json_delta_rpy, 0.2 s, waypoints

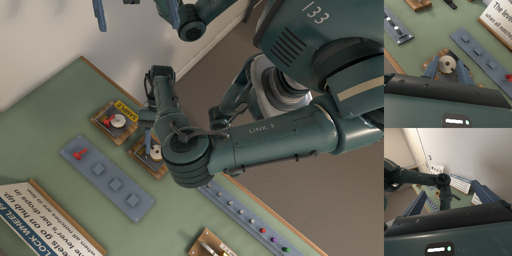R 410 26 437, -10 99 -9, 99 11 9, 110. L 396 139 70, 14 75 -64, 99 -17 1, 43. Base. Camera 412 350 745, -17 -36 -92, -98 16 12

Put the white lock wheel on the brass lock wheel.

{"right": {"position": {"x": 0.0, "y": 0.0, "z": 0.2}}, "left": {"position": {"x": 1.1, "y": -0.4, "z": -6.1}, "rotation": {"roll": -0.2, "pitch": 0.1, "yaw": 0.3}, "grip": 0.30}, "base": {"forward": 0.0, "left": -0.2, "turn_left": 0.0}}
